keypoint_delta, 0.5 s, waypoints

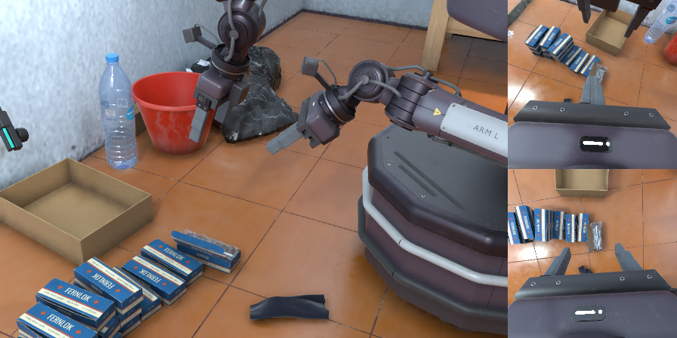R -66 457 914, -27 95 14, 45 0 89, 80. L 55 474 872, -74 67 12, 16 0 99, 0. Camera 798, 2 52 86, 100 -4 0

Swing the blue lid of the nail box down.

R500616500 L500617501
